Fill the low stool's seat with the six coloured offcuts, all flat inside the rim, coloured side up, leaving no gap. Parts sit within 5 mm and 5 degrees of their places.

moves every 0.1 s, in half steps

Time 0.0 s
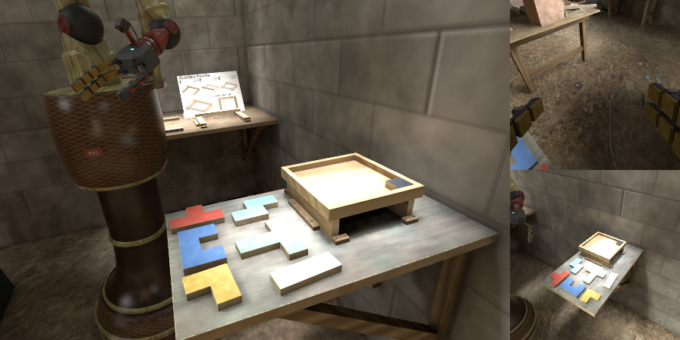C523 R410524413457546423412495547132e396399489

R497496503
B500500505
B500500517
B500500534
B500500550
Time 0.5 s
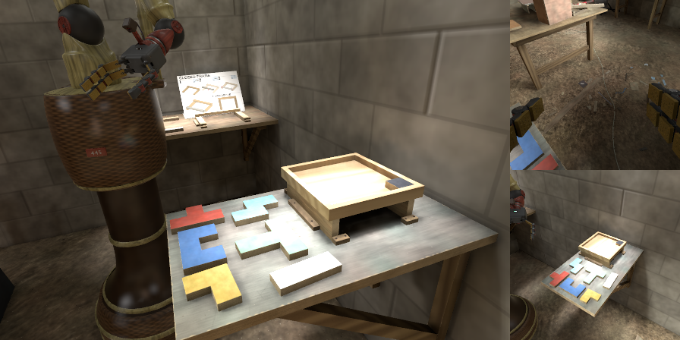C523 R416524416462547420409495541132e397399491

B500500562
B500500569
R497498500 B500500571
B500500569
B500500561
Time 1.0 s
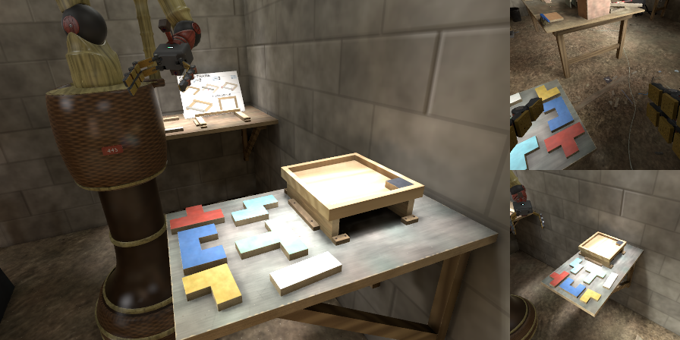C523 R438524432482546413402495518132e402399500

B500500548
B500500532
B500500515
hold
hold
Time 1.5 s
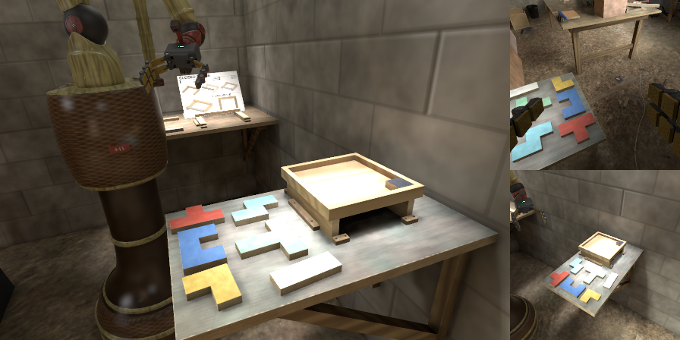C523 R444524439489546412401495510132e403400504

hold
hold
R499494486510496501460
R503494466523492501460
R505492440534484498460
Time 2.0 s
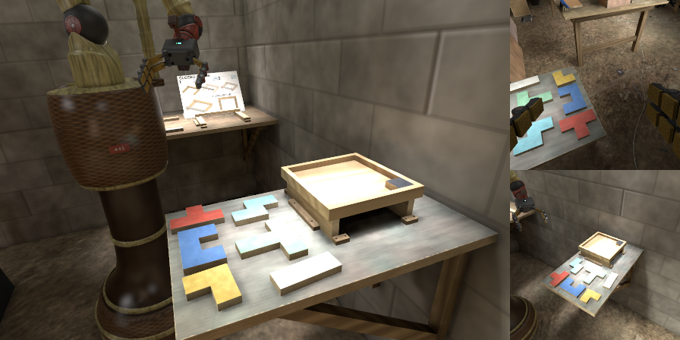C523 R445524434491555417400494506132e400397502

R506492426538478496500
R507490419538472493500
R510492419536468492460
R510496419531464492460
R512498417526460491460
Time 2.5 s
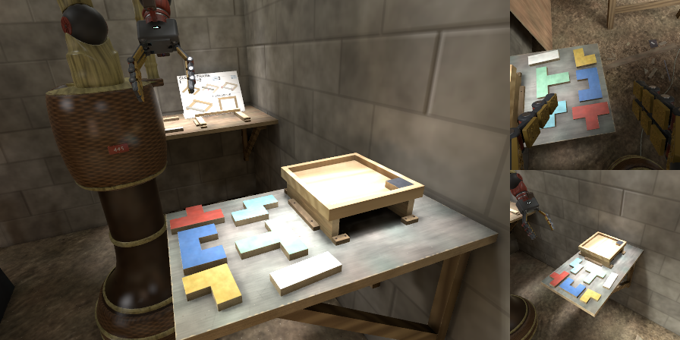C523 R448524413515578439403501478097e386388494

R510500419524456491460
R509502417519454490460
R507504416516452488500
R506508417512450486500
R506508420509448484500
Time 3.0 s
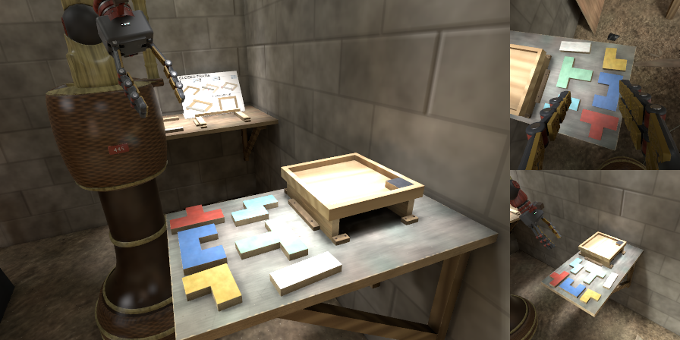C523 R452526391543583465421516441063e385388476

R506510426505446483500
R506510426502446480500
R508514427499446480500
R508518427496446478500
R508520430493444475500
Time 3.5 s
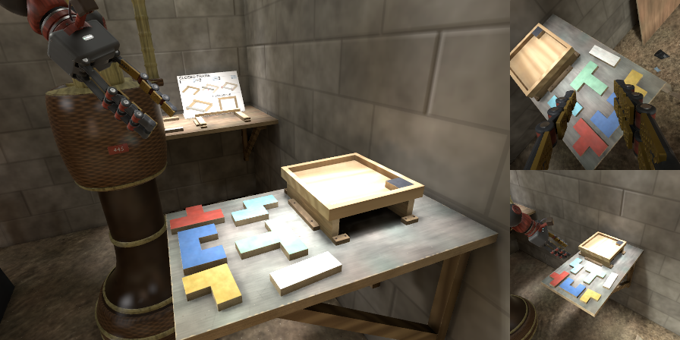C523 R455530371568573493462527412053e384403450

R507522432490444475500
R507524434487444475500
R509526438484446476500
R510528443480448474500
R512532444477448475500
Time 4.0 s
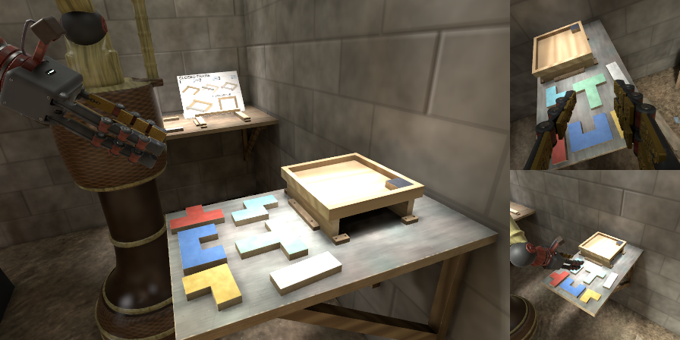C523 R457536354578559521514517402053e384428424

R511538448476450476500
R509544460479460482500
R507544474485474487500
R505528491491486492500
hold
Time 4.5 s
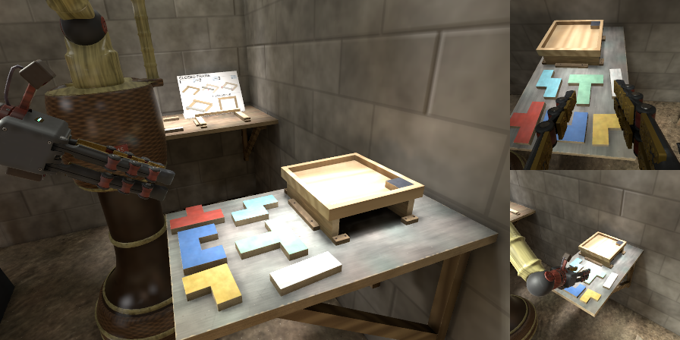C523 R459546346577553536542501409053e386453410

hold
R500496503
hold
R500504500
R502512501e503532497
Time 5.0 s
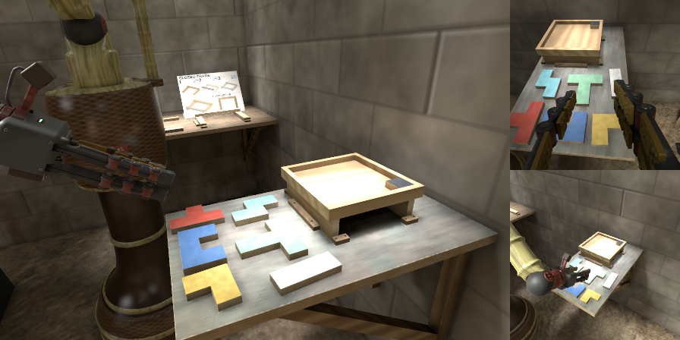C523 R459547346577553535541500409053e386453409

R500524503e503544497
R499536504e503558497
R500540503e503562497
R500554503e502572494
R500556503e504572493
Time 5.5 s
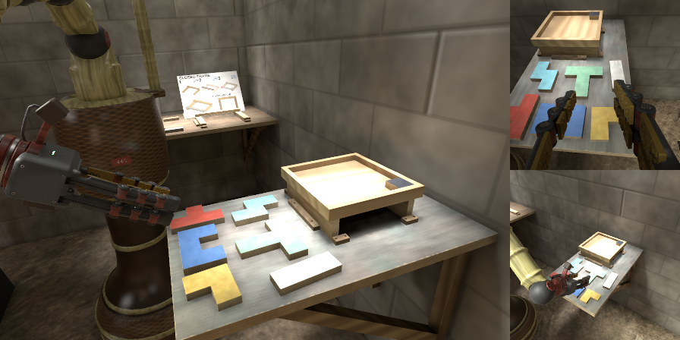C523 R459559346577553535541500409053e386464410

R499552502e504568493
R499544502e502560494
R499534504e503552497
R500534503e503552497
R500536503e504554495
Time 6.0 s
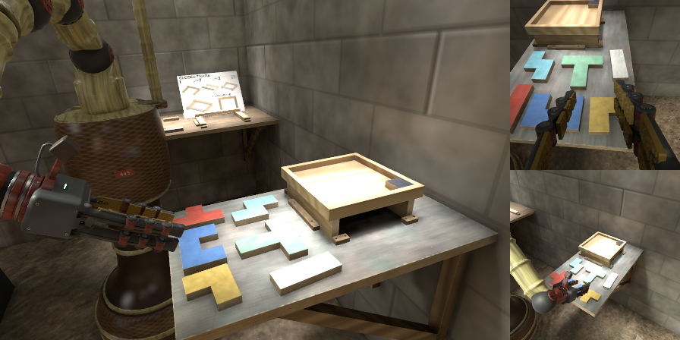C523 R459570346578553535541500409053e386476410

R500536503e502554494
R500532503e504550495
R500528503e503546497
R499528502e503548497
R499532502e503552497
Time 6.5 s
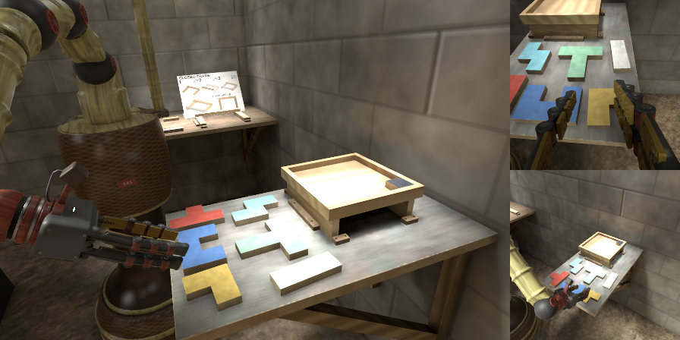C523 R459579346577553535541500409053e386485410

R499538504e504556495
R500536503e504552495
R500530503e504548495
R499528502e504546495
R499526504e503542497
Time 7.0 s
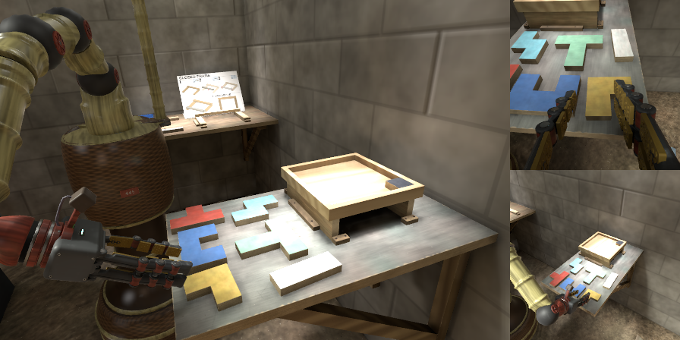C523 R459589346577553535541500409053e386495410

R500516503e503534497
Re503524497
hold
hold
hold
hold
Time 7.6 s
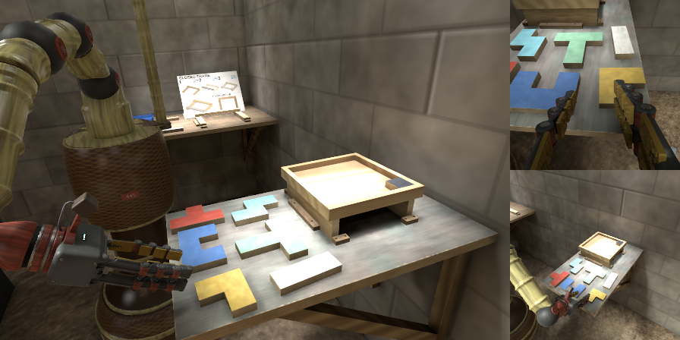C523 R459590346578553535541500409053e386498410

R530498499499504502500
R562498496499506502500
R576500498498508499500
R565504499498508499500
R538502499
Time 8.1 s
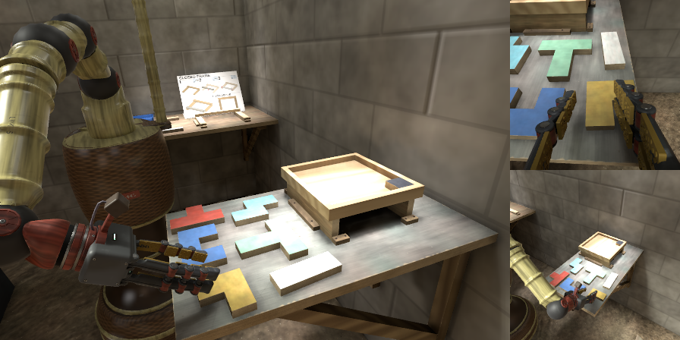C523 R472591345579553531537500407053e392499411

hold
R499496502
hold
hold
hold
R500496503
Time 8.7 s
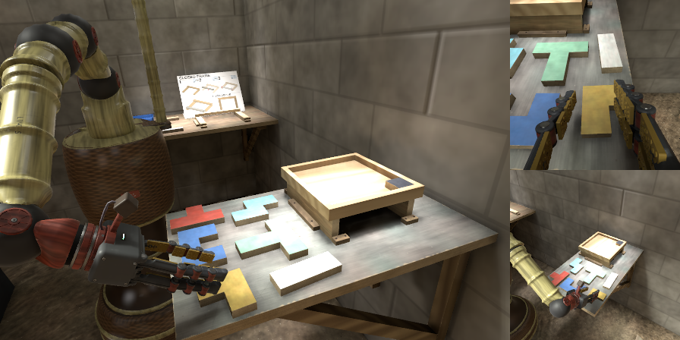C523 R474591345579553530536499407053e393500411

R500494506
hold
hold
hold
R499518502
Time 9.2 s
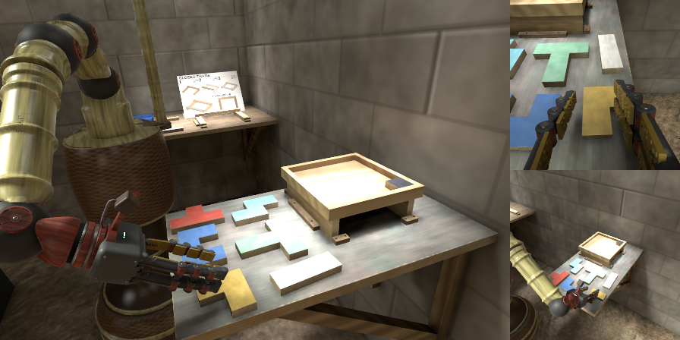C523 R474591346579553530536499407053e393499411

R499536502
R497544503
R499528502
R499512502500500500500
hold
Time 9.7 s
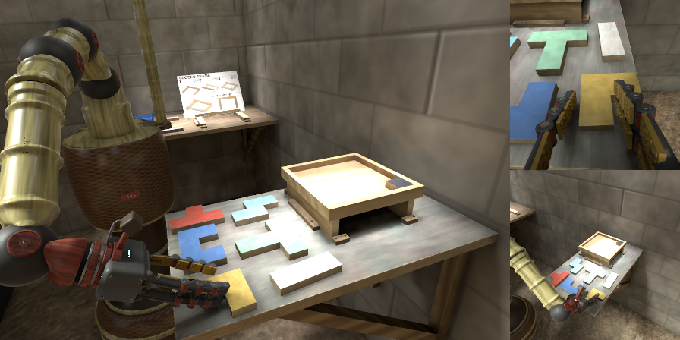C523 R474599345579553530536500407053e394505410

hold
hold
R499498504500500500480
hold
R499496502
hold
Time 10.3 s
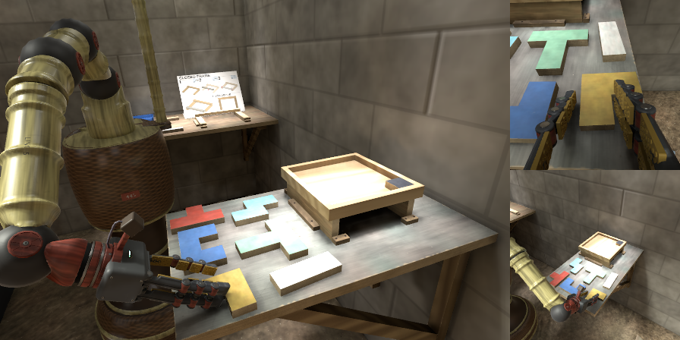C523 R474600346579553531536500407052e394506410

R499496502
hold
hold
hold
R503482505500502500500
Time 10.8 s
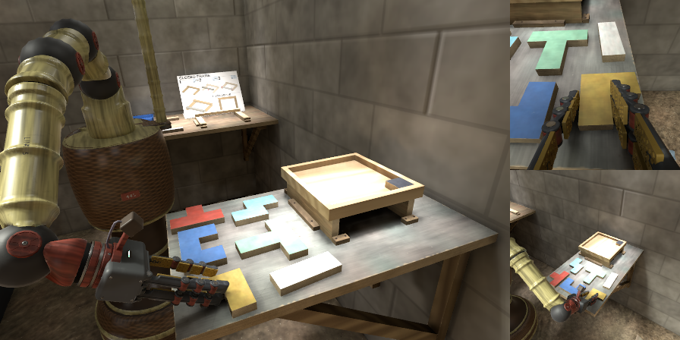C523 R474599345579553531536500407043e394506409

R509456511500506503500
R523430520502516507500
R538418533505528512500
R551424545507536517500
R558434549506540521500
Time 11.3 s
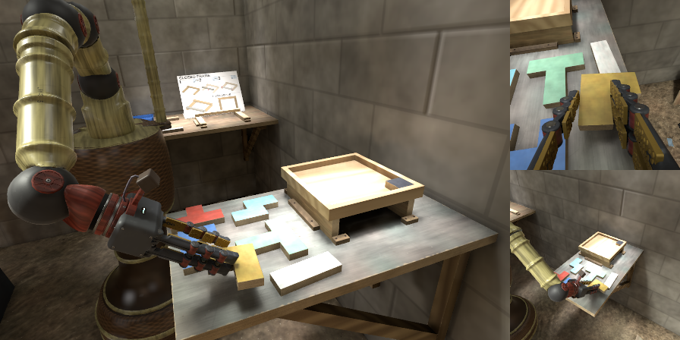C523 R480587350580557520521504402043e396483420

R563448550504542520500
R564454551503542518500
R566460552501542514500
R567462554498542514500
R567468554495542512500
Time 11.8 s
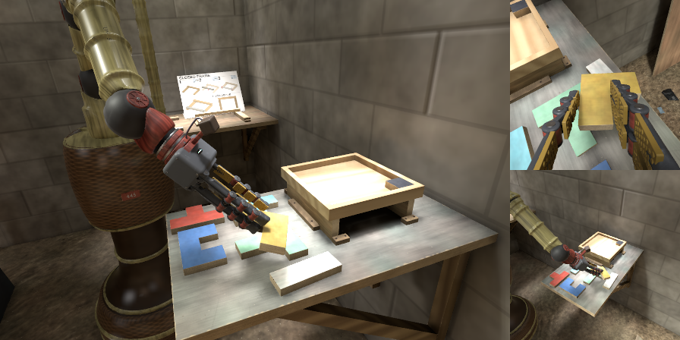C523 R498574364571570490479507403043e405461442

R567472554495542509500
R569476555495542506500
R570478554493540505500
R572480555490540502500
R572484555490542499500
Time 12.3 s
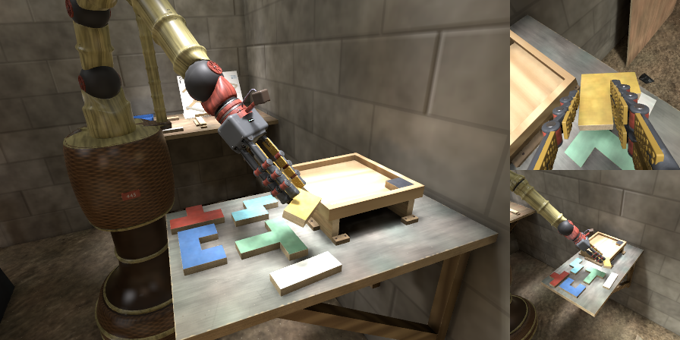C523 R516569378558572462445500417043e416453460

R570488556489542498500
R570490554488542495500
R570494554487542494500
R571496552485542490500
R570502551484542488500
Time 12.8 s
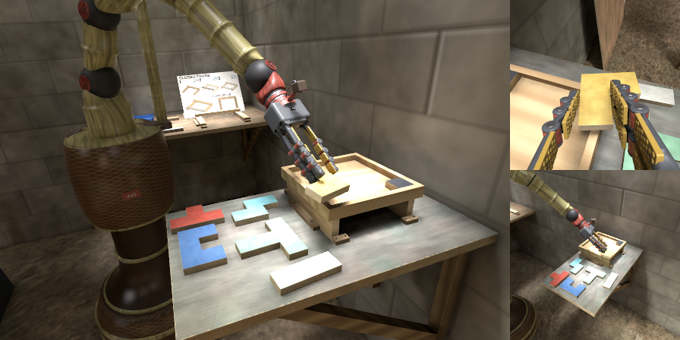C523 R535568392540565435418495444043e433457473

R568508549483542485500
R558516546485536484500
R542524534488526487500
R521522518492514493500
R506508505497506497500
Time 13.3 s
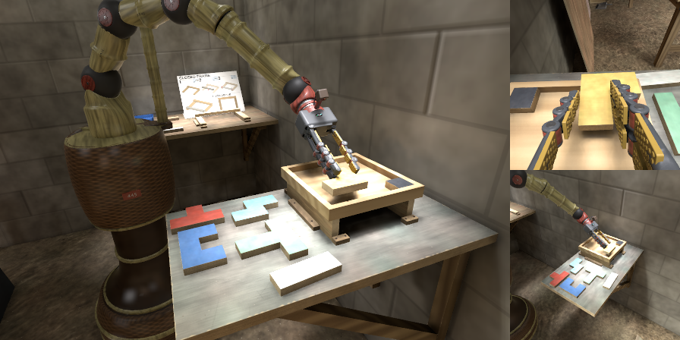C523 R548574402526554420405499469043e449472482

hold
hold
hold
hold
hold
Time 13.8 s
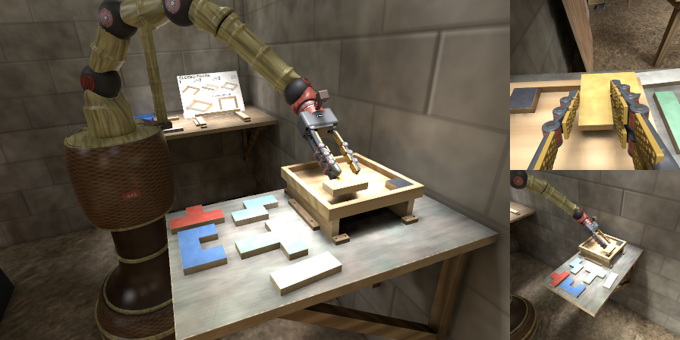C523 R548574402525553419405499470043e450473482

R497496500
hold
hold
R493506496
R490514496
R491516498
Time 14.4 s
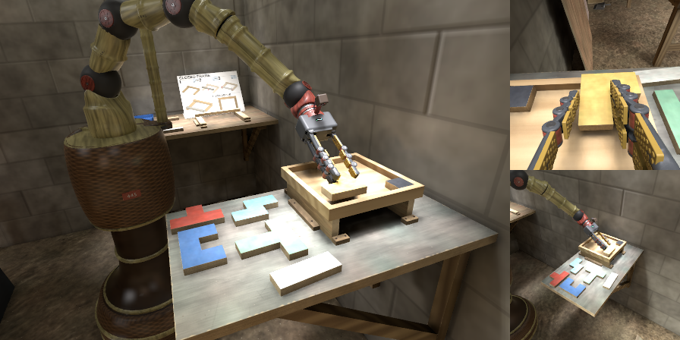C523 R547576401525554419405499470043e450474481

R497506500
R497508500
R496514502
R496520499
R497518497
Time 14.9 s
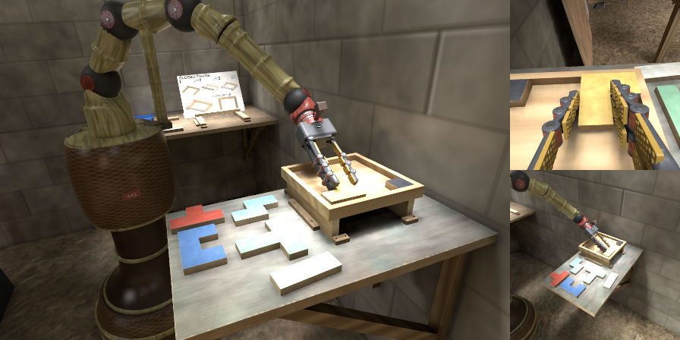C523 R547581401525553419405499470043e451477481

R497510497
hold
Re498518499
hold
hold
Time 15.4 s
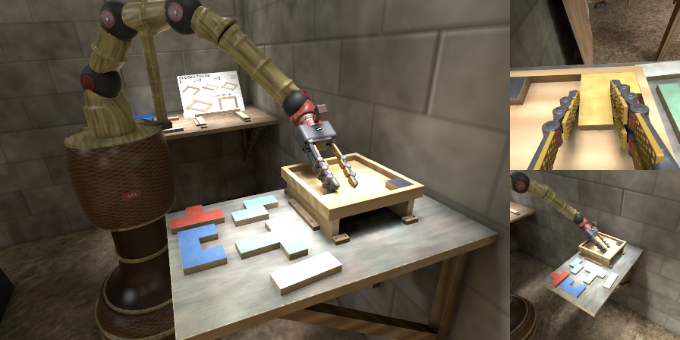C523 R547582401526553419405500469043e451478481

R496496499498500499510
hold
R496496499500500500500
hold
hold
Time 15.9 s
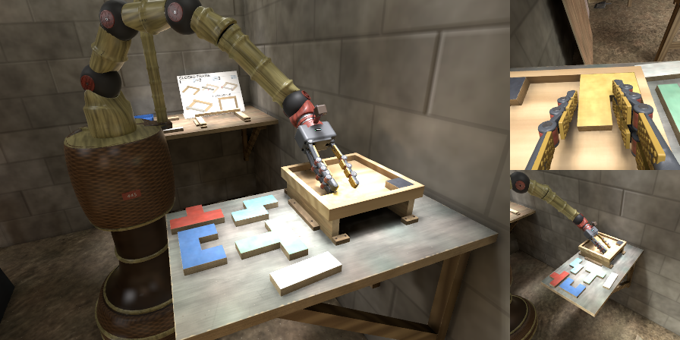C523 R547582400526553419405500469052e450478481

hold
R497492503
R499470502
R499450502
R499454502
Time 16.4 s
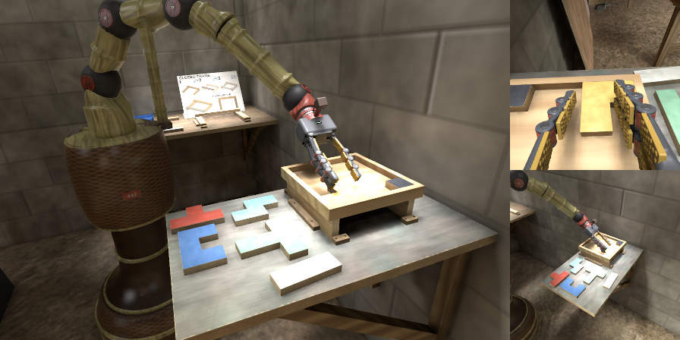C523 R547576400526553419405500469053e449475481

hold
hold
hold
R470492510500500500540
R438488522500500500540
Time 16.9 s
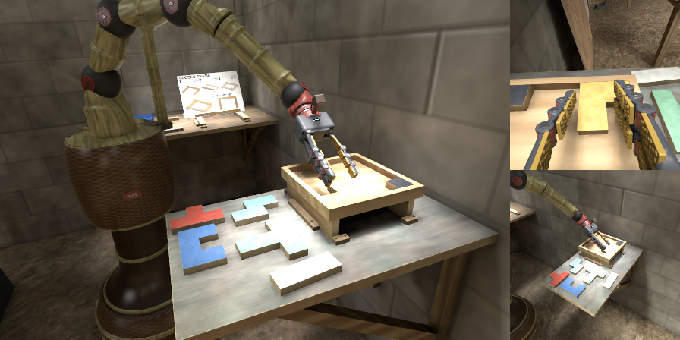C523 R546576401526553420405499469053e448473482

R406484534500500500540
R389490541503500500540
R381496545503502500540
R380498543502502501534
R380500543503502503500
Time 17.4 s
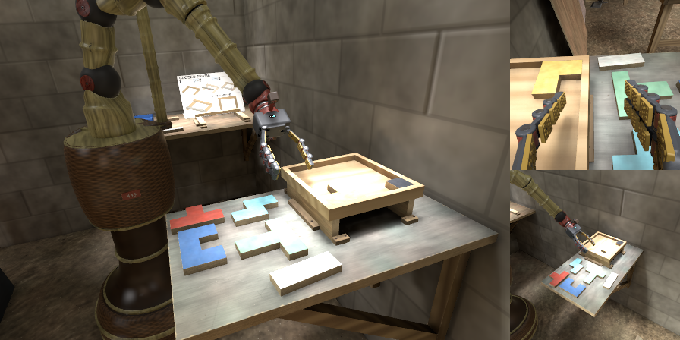C523 R516574412526554420405500469086e432459487

R384508542
R407546533
R435584523
R464594511
R485570505
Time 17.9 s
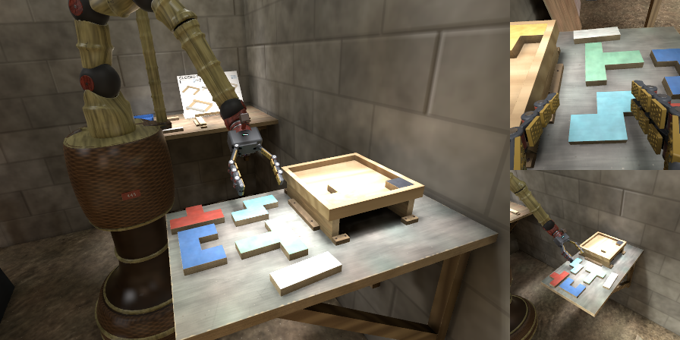C523 R499590418525555421405500469098e426462489

R493532502
R493508502
hold
R496496502
hold
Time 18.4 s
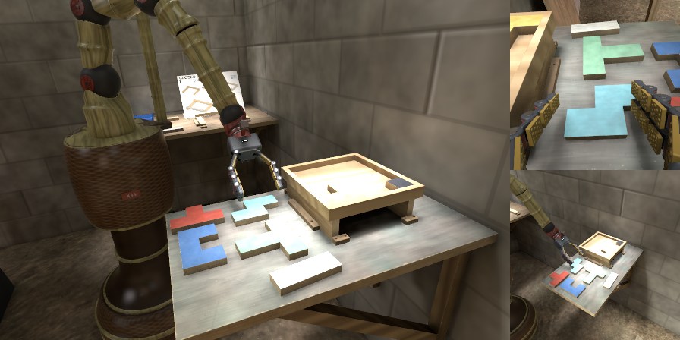C523 R498593418525555421405500470098e428465489

hold
R500516500
R499534502
R499540502
R499528502500500500500
